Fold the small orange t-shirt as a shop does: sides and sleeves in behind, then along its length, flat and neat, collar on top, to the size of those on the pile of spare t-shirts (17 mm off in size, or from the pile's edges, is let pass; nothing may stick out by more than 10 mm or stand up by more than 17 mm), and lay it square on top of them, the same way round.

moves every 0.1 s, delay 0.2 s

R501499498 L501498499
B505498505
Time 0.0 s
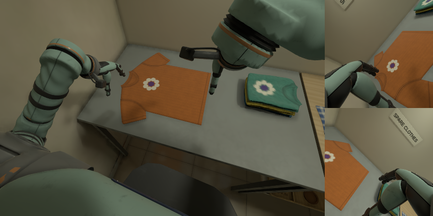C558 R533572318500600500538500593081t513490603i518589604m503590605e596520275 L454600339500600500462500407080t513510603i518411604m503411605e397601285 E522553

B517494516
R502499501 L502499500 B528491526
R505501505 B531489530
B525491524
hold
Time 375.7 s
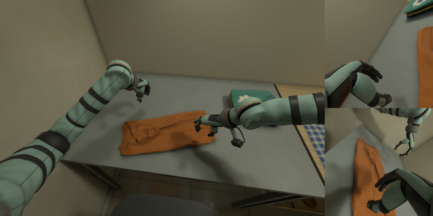C552 R540628321500600500416500554032t513517604i518562605m504562605e613541281 L478619361498600496454496411039t512487604i518435605m503434605e418601294 E508546

hold
L498499498501499500500t501499500m500501500
L495500496501497500500t501498500i500502500m500503500
L493501494501494500500t501495500i500503500m500502500
L491502492501491500500t501486498i500509499m500504499
L489504490501489500500t500497500i500504500m500504500
L488507489501488500500t500494499i500505499
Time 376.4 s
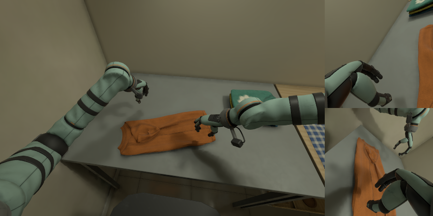C552 R540628321500600500416500554032t513517604i518562605m504562605e613541281 L476620359498600497460497408034t513484604i518437605m503437605e416602292 E508546

L488509488501487499500t501486496i499511497m500507498
L488510488501487499500t499499501i500504500m500503500
L489510487501487500500t499500501m500504500
L489511487501487500500t499503502i501499502m500502501
L490513487501488500500t500499501i500502501m500504501
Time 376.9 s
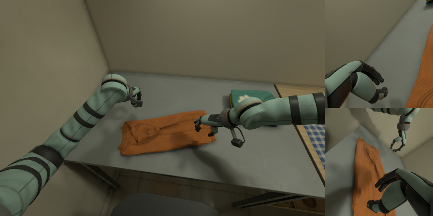C552 R540628321500600500416500554032t513517604i518562605m504562605e613541281 L469625353500600499483499401014t513472603i517448604m503443604e413608284 E508546

L490514487500488500500t500497500i500503500m500504500
L490515485500489500500t500499500m500501500
L490517484500490501500t501489497i500508498m500503499
L493519488500492501500t500499500i500501500m500502500
L497519494500495500500t500494498i500504499m500503499
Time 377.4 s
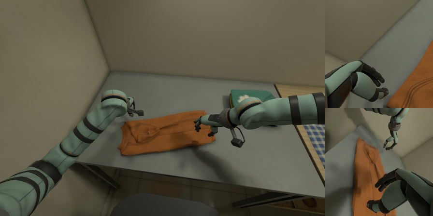C552 R540628321500600500416500554032t513517604i518562605m504562605e613541281 L464633346500600500506500400012t513473604i518449605m503447605e413614274 E508546

L498517497t501485494i499509496m500506498
L499514499t500500501i500501500m500501500
L500510499t501494498i500504498m500502499
L500506499t500509503i500495502m500498502
Lt500507502
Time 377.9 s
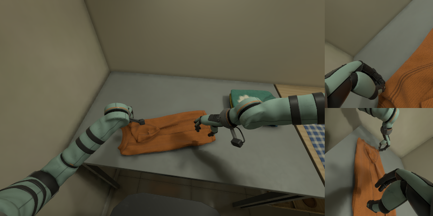C552 R540628321500600500416500554032t513517604i518562605m504562605e613541281 L462643344500600500512500401000t513464602i517454604m503452604e412616270 E508546

L500499499
hold
hold
hold
L500501499
